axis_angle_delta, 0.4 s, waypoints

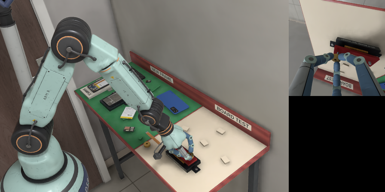R 477 -14 69, 39 -1 -92, -15 98 -8, 17, tips 0 -18 145, 11 6 145, -16 9 146. Base. Camera 400 -815 959, -3 81 -59, 98 -9 -18

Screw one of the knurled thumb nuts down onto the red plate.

position: 0.1 0.1 -0.5; rotation: 0.42 0.09 -0.90 5.6; gripper: 0.2; thumb: 0.0 0.7 -0.3; index: -0.7 -0.4 -0.4; middle: 1.0 -0.8 -0.6
base: -0.1 0.0 0.0
